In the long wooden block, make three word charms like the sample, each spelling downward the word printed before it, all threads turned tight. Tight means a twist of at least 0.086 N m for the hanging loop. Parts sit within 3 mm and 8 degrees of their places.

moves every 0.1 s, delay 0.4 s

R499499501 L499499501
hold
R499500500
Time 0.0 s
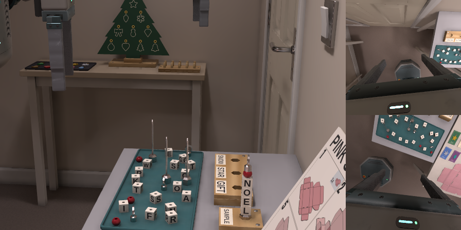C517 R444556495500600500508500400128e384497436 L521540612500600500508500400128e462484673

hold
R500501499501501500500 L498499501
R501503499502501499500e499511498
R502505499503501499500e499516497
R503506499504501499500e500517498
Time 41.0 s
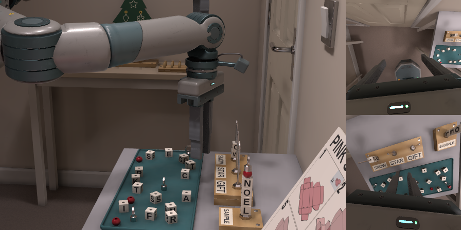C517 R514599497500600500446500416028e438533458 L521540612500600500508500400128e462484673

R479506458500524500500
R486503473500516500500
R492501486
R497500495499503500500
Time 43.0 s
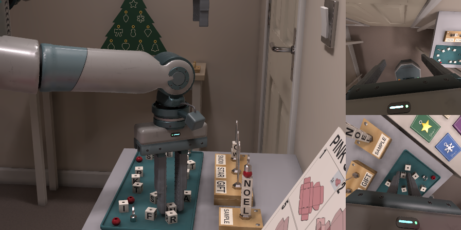C517 R499613464500600500407500464024e416534444 L520540612500600500508500400128e462484673

hold
hold
hold
R502490504500498500500e505496502
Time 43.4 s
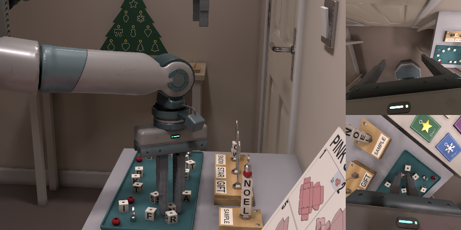C517 R499613464500600500407500464017e416534445 L520540612500600500508500400128e462484673

R505482510500495500500
R514474523500487500500
R523472537500479500500
R530470547499473500500
R533470551499471500500
R534469552500470500500
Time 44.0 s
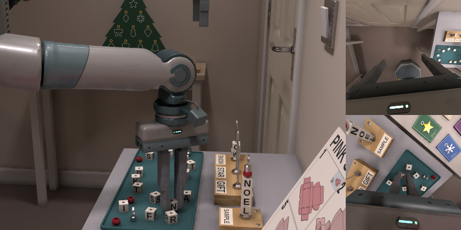C517 R500610466500600500408500461017e417533445 L520540612500600500508500400128e462484673

R534469552500470500500
R534468552500470500500
R533469552500470499500
R534469552500470499500
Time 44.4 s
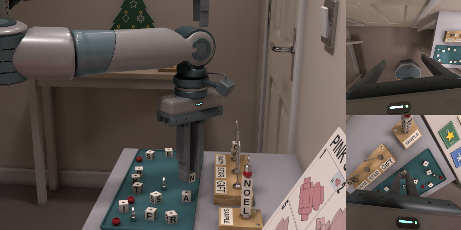C517 R510601480500600500423500436017e428532451 L521540612500600500508500400128e462484673

R533469552500470499500
R534471552500470499500
R532474551499471500500
R527480543499475500500
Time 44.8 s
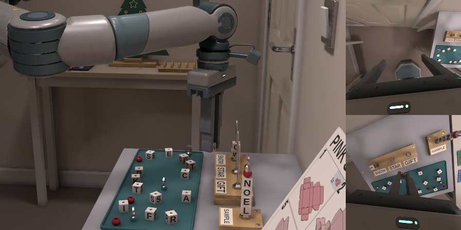C517 R522591497500600500449500414017e442531461 L521540612500600500508500400128e462484673

R520487533499482500500
R512493520500489499500
hold
hold
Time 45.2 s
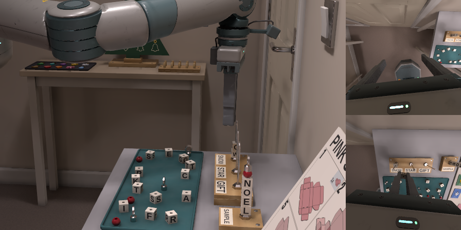C517 R533583513500600500481500402017e455527475 L521540612500600500508500400128e462484673

R499499501
hold
hold
R498502501
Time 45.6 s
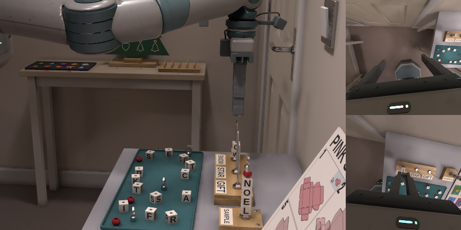C517 R538580520500600500494500400017e461525483 L521540612500600500508500400128e462484673

R498505501
R498509501
R498511501
R498518501
R498525501
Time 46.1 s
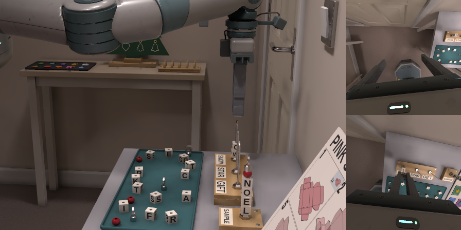C517 R538581520500600500494500400017e461525483 L521540612500600500508500400128e462484673

R499530501
R499529501
R499522501
R498515501
